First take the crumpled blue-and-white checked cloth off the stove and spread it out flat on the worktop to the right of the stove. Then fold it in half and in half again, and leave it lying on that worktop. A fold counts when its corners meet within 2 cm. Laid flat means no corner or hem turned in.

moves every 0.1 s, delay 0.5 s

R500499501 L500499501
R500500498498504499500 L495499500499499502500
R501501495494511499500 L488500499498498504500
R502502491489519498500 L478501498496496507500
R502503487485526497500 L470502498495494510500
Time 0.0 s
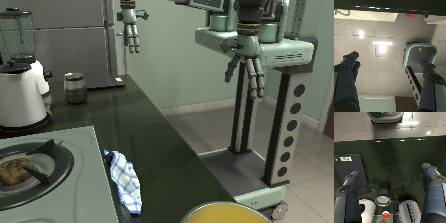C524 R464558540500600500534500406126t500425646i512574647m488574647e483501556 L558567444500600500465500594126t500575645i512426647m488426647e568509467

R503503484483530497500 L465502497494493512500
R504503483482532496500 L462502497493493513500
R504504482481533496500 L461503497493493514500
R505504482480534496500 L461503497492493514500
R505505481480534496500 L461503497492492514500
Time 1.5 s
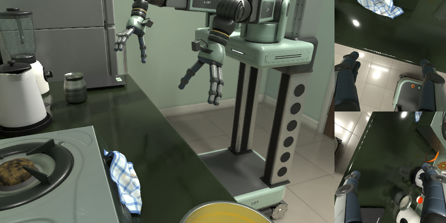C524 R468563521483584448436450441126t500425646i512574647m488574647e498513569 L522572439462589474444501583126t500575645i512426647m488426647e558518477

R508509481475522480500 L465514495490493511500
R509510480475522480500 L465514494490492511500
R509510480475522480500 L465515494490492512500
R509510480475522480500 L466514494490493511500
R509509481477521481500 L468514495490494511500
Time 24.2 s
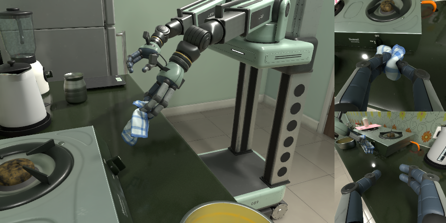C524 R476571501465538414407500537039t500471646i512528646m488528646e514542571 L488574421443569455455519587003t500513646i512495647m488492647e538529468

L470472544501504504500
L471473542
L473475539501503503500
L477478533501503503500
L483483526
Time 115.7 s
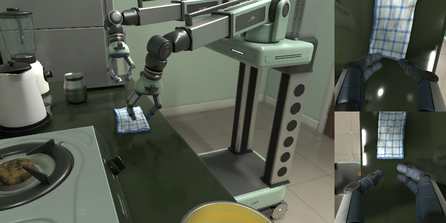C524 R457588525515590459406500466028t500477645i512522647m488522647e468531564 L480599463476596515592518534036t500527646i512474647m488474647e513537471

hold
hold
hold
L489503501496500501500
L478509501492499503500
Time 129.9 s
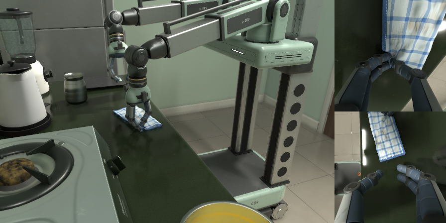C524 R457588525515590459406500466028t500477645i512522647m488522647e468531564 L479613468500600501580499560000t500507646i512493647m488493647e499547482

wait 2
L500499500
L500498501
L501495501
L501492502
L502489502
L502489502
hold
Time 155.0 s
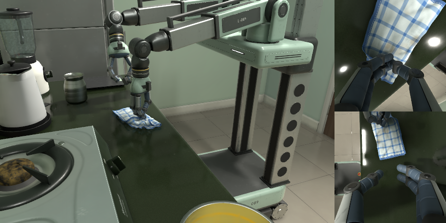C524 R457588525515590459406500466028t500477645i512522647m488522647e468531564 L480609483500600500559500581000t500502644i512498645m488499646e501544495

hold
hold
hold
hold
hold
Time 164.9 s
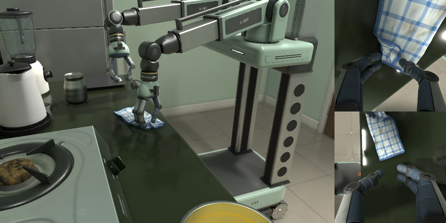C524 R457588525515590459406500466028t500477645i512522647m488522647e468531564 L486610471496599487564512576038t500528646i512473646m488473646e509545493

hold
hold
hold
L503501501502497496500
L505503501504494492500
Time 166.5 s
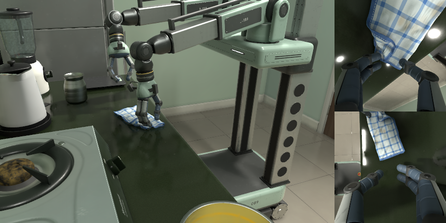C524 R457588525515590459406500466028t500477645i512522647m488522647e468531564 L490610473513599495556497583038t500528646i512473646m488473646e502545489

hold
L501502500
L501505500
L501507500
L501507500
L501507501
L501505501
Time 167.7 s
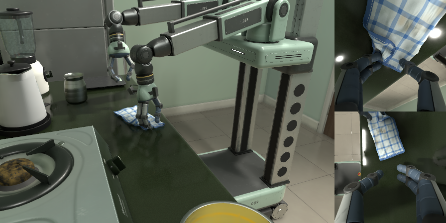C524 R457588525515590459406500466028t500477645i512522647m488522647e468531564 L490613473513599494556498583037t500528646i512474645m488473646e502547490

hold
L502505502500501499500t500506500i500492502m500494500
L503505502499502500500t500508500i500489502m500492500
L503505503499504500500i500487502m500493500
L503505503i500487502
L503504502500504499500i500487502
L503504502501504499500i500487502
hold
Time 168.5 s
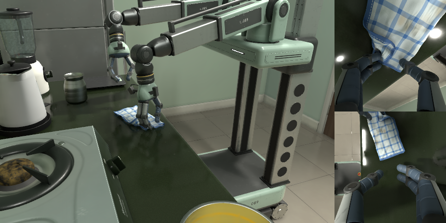C524 R457588525515590459406500466028t500477645i512522647m488522647e468531564 L490612473513599494556498583041t500530646i512473646m488471646e503547490

Li500489502
hold
Li500490502
hold
R500500500
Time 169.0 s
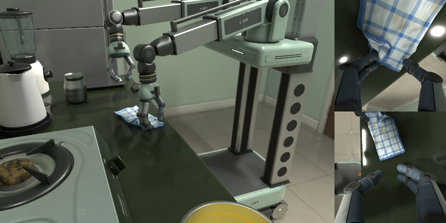C524 R457588525515590459406500466028t500477645i512522647m488522647e468531564 L491612474511599492560500580052t500536646i512466646m488466646e505547492

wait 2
L500501499503500497500
L499498499504500495500
hold
L499499499503500497500i500492501
Li500494500
Li500496500
hold
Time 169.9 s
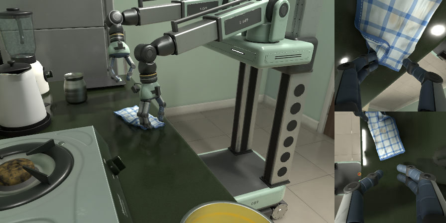C524 R457588526515590459406500466028t500477645i512522647m488522647e468531564 L492612474512599493561498579053t500536646i512464647m488466646e504547492

Li500499500
L500500499501500499500t500494500i500503500m500506500
L498499497502498498500t500488500i500511499m500512500
L496498496504496497500i500512499
L495498495504495497500t500495500i500512500m500505500
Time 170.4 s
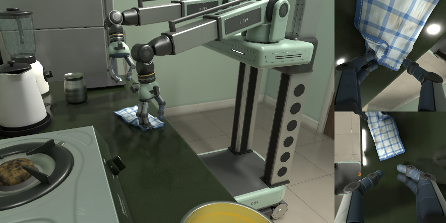C524 R457588525515590459406500466028t500477645i512522647m488522647e468531564 L491612474515599496561494579056t500536646i512460647m488466646e503546490

L495498496503495497500t500499500i500501500
L496498496502496498500t500491498i500505499m500506499
L497499497502496498500t500498500i500505500m500502500
Lt500493498i500507499m500505499
L498499499t500503501i500504501m500499501
L499499500501499500500i500502500
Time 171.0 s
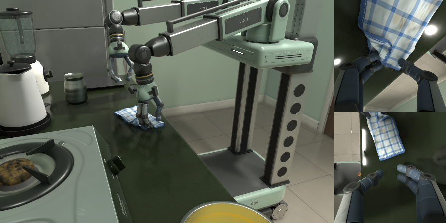C524 R457588525515590459406500466028t500477645i512522647m488522647e468531564 L490611473517598500558490581034t500525646i512472647m488476646e500546486

L500499500500499501500
L501502501495500504500m500499500
L502504502490500507500
L502503502490501506500
L501501502
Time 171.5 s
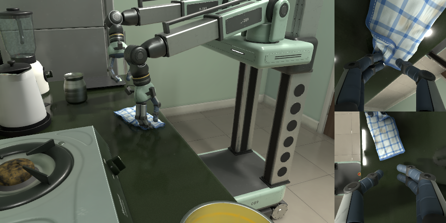C524 R457588525515590459406500466028t500477645i512522647m488522647e468531564 L489611472520598502554487583025t500521645i512477647m488479646e498547484

hold
Li500499501
hold
hold
L500502500498500501500
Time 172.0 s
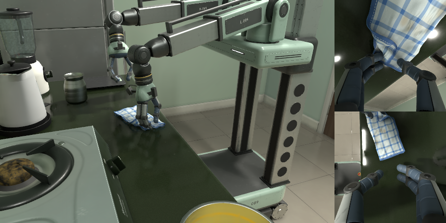C524 R457588525515590459406500466028t500477645i512522647m488522647e468531564 L489612472514599495554497584028t500523646i512478646m488478647e502547489

L500504500497500502500
L500504501497500502500
L501504501i500497501
L500504501
Li500497501
L500504500t500501500i500497501
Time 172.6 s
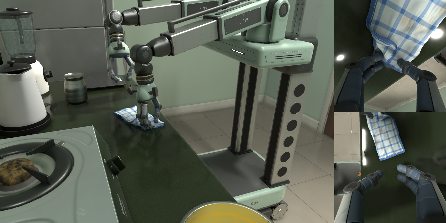C524 R457588525515590459406500466028t500477645i512522647m488522647e468531564 L489613472512599492555500584028t500523646i512479646m488477647e503547490

Li500496501
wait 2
L501504501500502500500t500508500i500489501m500494500
L502504502500503500500t500511500i500485501m500492500
L503504502500505499500t500513501i500484502
L503504502500505499500t500511501i500485502
L504504502501505499500t500510501i500486502
L504504502501505499500t500509501i500487502
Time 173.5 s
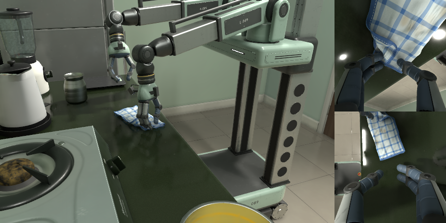C524 R457588526515590459406500466028t500477645i512522647m488522647e468531564 L489613472511599490555502584029t500523645i512478646m488477647e504547491

Li500487502
L502504501t500503501i500493502m500501500
L501504500500501499500t500491499i500505500m500507499
Lt500480496i500514498m500514497
Lt500473492i500520496m500519495
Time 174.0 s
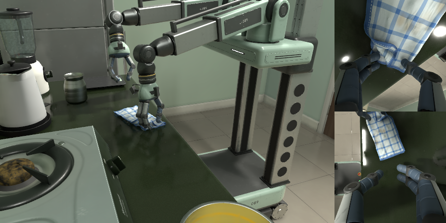C524 R457588526515590459406500466028t500477645i512522647m488522647e468531564 L490613473510599490560502580047t500534645i512470646m488470647e505547492

Lt500481494
Lt500494499i500510499m500507499
Lt500502503i500503502m500501501
Lt500505504i500499503m500498502
Lt500505503i500497503m500498502
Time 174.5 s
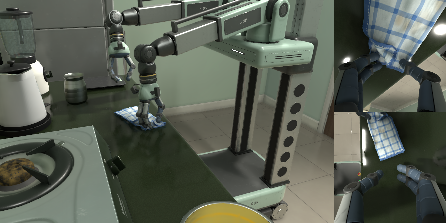C524 R457588525515590459406500466028t500477645i512522647m488522647e468531564 L491613473510599489562502579023t500519642i512477644m488481644e505547493

Lt500504503m500498502
Lt500504502
Lt500504502i500496502m500499501
hold
L499502499i500496503
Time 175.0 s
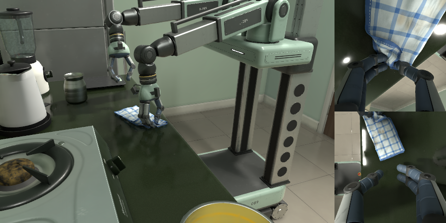C524 R457588525515590459406500466028t500477645i512522647m488522647e468531564 L491613473510599490562502579011t500515643i512487644m488486645e505547493

L497502497t500504502
L494503494
L491503492
L490503490
L489503490
L490504490
L491503491
L493501493
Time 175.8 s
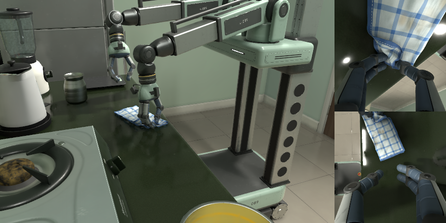C524 R457588526515590459406500466028t500477645i512522647m488522647e468531564 L490613472511599490562501579015t500518644i512487644m488485646e503547491

L496499495
hold
L499499499
hold
Lm500500501
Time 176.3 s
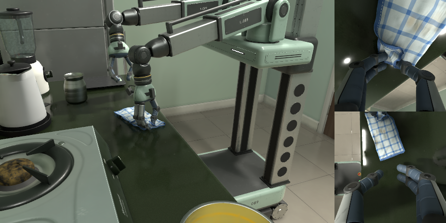C524 R457588526515590459406500466028t500477645i512522647m488522647e468531564 L486613469511599490562501579017t500520645i512487645m488485646e500547488

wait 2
L501499500
L501498501t500502500i500496501m500497500
L502497502t500505501i500492501m500493500
L503497503t500507501i500491501m500491500
L503497503t500506500
L504497503i500496500
L504497503m500498500
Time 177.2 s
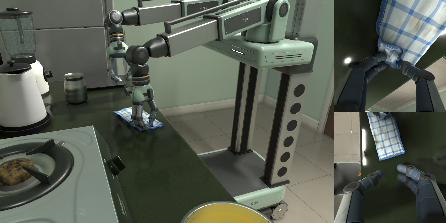C524 R457588525515590459406500466028t500477645i512522647m488522647e468531564 L485613468511599490562501579017t500519645i512485646m488485647e500547488

L504498503
L503498503
hold
L501499502
hold
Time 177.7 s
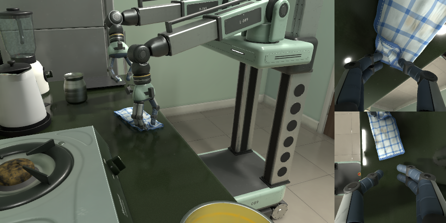C524 R457588525515590459406500466028t500477645i512522647m488522647e468531564 L486612469511599490562501579033t500526645i512476647m488476647e501546489

hold
L500502501500500501500
L500505500499500501500
L501506500
L501505500500500501500
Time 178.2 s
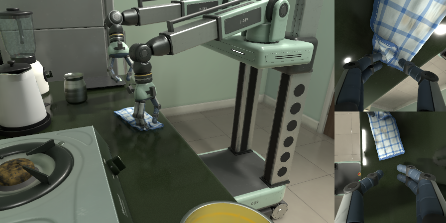C524 R457588525515590459406500466028t500477645i512522647m488522647e468531564 L487611470511599490562501579034t500526645i512475647m488475647e501546490

hold
hold
hold
L501504501500501499500t500507501i500493501m500493500
L502504502501503499500t500519500i500480500m500484499
L503504503501504499500t500522500i500477500m500485500
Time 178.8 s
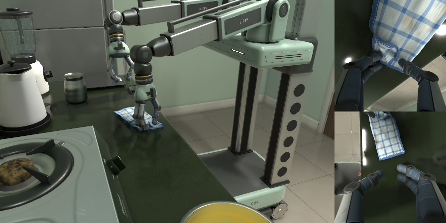C524 R457588525515590459406500466028t500477645i512522647m488522647e468531564 L487613470509599489562503579034t500526645i512475646m488475647e502547490

L504504503501504499500t500522500i500476500
L504503502500504499500t500517500i500479500
L503503502500504500500i500481500
L503503502500504500500t500506500i500483500
L503503502501504499500t500493500i500504501m500506499
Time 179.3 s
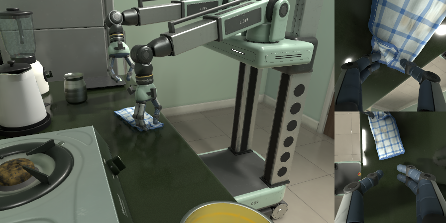C524 R457588526515590459406500466028t500477645i512522647m488522647e468531564 L488613471509599490563502577053t500536645i512468646m488464647e503547490

L504502502502504498500t500478499i500518500m500515498
L504502502503504497500t500467494i500529496m500524495
L504501502505503495500t500469493i500531495m500522495
L503500501506502494500t500480495i500524496m500517497
L501498500505501495500t500494500i500512500m500508500
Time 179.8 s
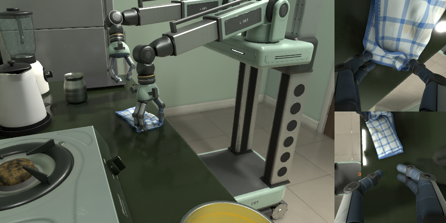C524 R457588526515590459406500466028t500477645i512522647m488522647e468531564 L489613471509599490567502574074t500549645i512455645m488460647e504547491

Lt500504503i500503502m500502502
L500498501t500510505i500497504m500496504
Lt500508504i500497503m500497503
hold
Lt500501501
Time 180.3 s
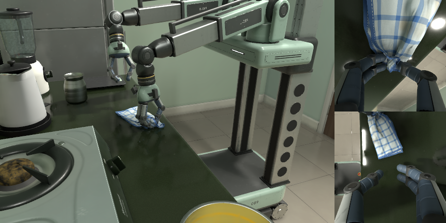C524 R457588525515590459406500466028t500477645i512522647m488522647e468531564 L490613472514599495570494571010t500514640i512487642m488487642e503548489

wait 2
L500495500t500501500i500497501m500499500
L500491500t500502501i500493502m500496501
L500485500t500504501i500490502m500492501
L500482500t500504501i500490501m500491501
L499480500t500503500m500493500
L499479499
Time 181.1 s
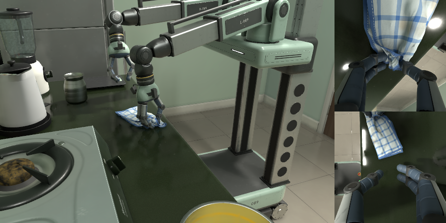C524 R457588525515590459406500466028t500477645i512522647m488522647e468531564 L490613472515599496570493571020t500522645i512486645m488484646e502547488

L498478498
L497480498
L498485499
hold
hold
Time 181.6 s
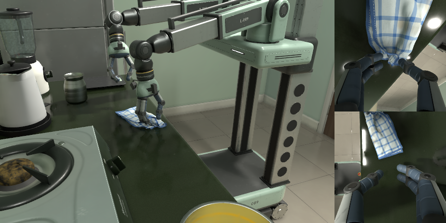C524 R457588525515590459406500466028t500477645i512522647m488522647e468531564 L490607472515599496570493571034t500527646i512475647m488475647e502542488

hold
L500499500
hold
L500500500500499500500t500495500i500505500m500505500
L499501502500492502500
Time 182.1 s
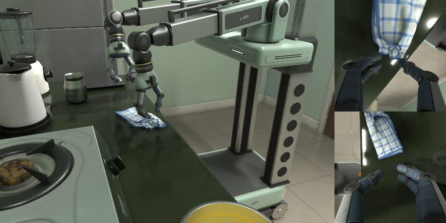C524 R457588525515590459406500466028t500477645i512522647m488522647e468531564 L489601471515599496570493571036t500527645i512474647m488474647e501537488

L497502505500483504500i500505500m500505500
L496503507500475506500t500497499i500503499
L495503508499471507500t500488496i500510497m500509497
L495504509499469507500t500495499i500504499m500504499
L495504508499469507500t500488496i500509497m500509497
L496505507500470507500t500505503i500496502m500497502
L496505506500472507500
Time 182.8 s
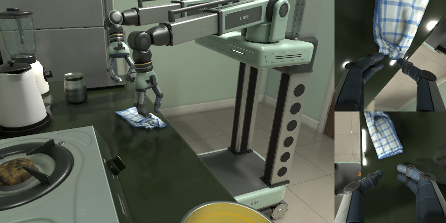C524 R457588525515590459406500466028t500477645i512522647m488522647e468531564 L489602472513599497563494578027t500522645i512479647m488479647e502538488

L496509505500476505500t500508503m500495502
L496513505500479503500
L496517503500482501500
L497518502500485501500
L498513501500489500500
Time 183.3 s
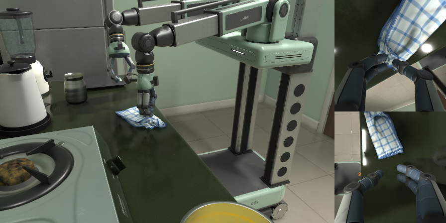C524 R457588525515590459406500466028t500477645i512522647m488522647e468531564 L487604475504600500527499596013t500515644i512485645m488485645e505539489

L499507501
hold
hold
hold
L502498501t500495500i500506500m500505500
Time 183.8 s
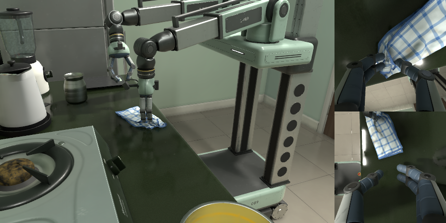C524 R457588525515590459406500466028t500477645i512522647m488522647e468531564 L485609476500600500500500600023t500521646i512481647m488481647e505544490

L503498501
Lt500495500m500505500
Lt500495500i500506500m500505500
Lt500495500i500506500m500505500
Lt500495500i500506500m500505500
Lt500495500i500506500m500506500
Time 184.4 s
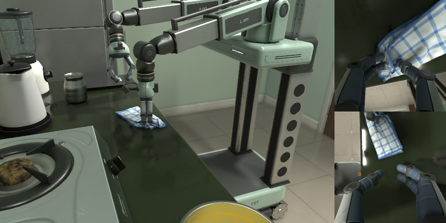C524 R457588525515590459406500466028t500477645i512522647m488522647e468531564 L485611476501600500496500600019t500519646i512483647m488483647e505545490

Lt500495500i500506500m500505500
Lt500495500i500506500m500506500
Lt500495500i500506500m500506500
Lt500494500i500506499m500506500
L500497501t500495499i500503498m500503499
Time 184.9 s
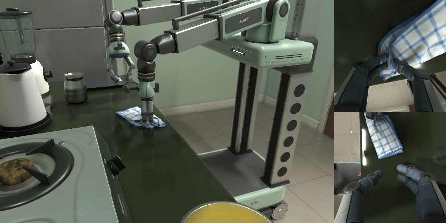C524 R457588525515590459406500466028t500477645i512522647m488522647e468531564 L486610476501600500496500600004t500511646i512491647m488490647e506545490

L500490501t500492496i500508496m500506497
L500482502t500488494i500512495m500510495
L499473503t500485492i500514494m500513494
L498467504t500485493m500512495
L497464505
